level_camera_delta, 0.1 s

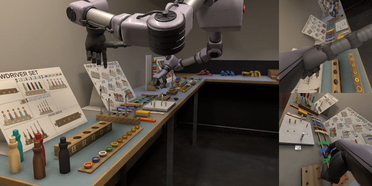R 137 269 1644, 0 100 -1, -88 -1 -47, 7, tips 15 31 108, 22 62 110, 5 44 74, -11 40 66, -27 38 59. L -142 74 903, 3 99 -17, 14 -17 -97, 76, tips 122 -1 32, 30 -143 97, 5 -40 64, -11 -38 59, -27 -36 55. Base. Camera 1196, 0 18 98, 100 0 0

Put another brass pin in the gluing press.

R500523505501501500501t500500500i500500500m500500500r500500500l500500500 L500500500500500500499t500500500i500500500m500500501r500501500l500501501 B500500500
